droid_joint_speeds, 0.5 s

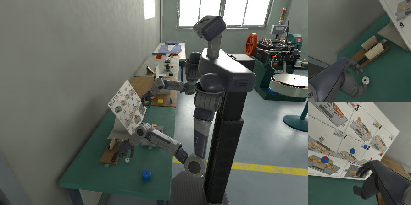R joints 88 43 -97 119 14 -85 54, 420 -315 113, 0 0 -100, 87 -50 0, 31, tips 15 24 124, 23 70 126, 6 70 126, -10 40 66, -21 39 59. L joints 62 28 -84 100 14 -67 24, 495 173 47, 0 0 -100, -100 9 0, 36, tips 15 -21 124, 24 -73 126, 7 -73 125, -10 -40 66, -21 -39 60. Torso joints 621. Base. Camera 279 915 805, 6 -88 -47, -100 -6 -2

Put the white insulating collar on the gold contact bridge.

[0.00, 0.00, 0.00, 0.00, 0.00, 0.00, 0.00, 0.67, 0.000, 0.000, 0.000, 0.000, 0.000, 0.000, 0.000, 0.000, 0.000, 0.000, 0.000, 0.000, 0.000, 0.000, 0.000, 0.01, -0.01, -0.01, -0.02, 0.00, 0.02, -0.01, 0.62, 0.000, 0.000, 0.000, 0.000, 0.000, 0.000, 0.000, 0.000, 0.000, 0.000, 0.000, 0.000, 0.000, 0.000, 0.000, 0.000, 0.000, 0.000, 0.000]
